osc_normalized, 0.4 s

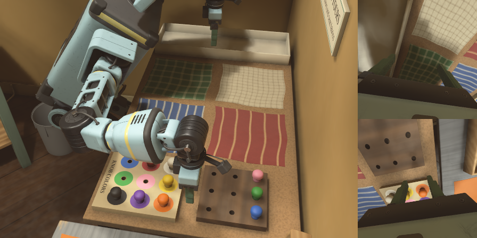R 353 -673 901, 1 2 -100, -14 -99 -2, 50. L 431 29 961, 0 0 -100, 0 -100 0, 110. Base. Camera 346 -1299 1730, -3 74 -67, 100 3 -1

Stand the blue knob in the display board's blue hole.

[0.477, -0.062, -0.026, -0.004, 0.000, 0.001, 0.09, 0.000, 0.000, 0.000, 0.000, 0.000, 0.000, -1.00, 0.000, 0.000, 0.000]
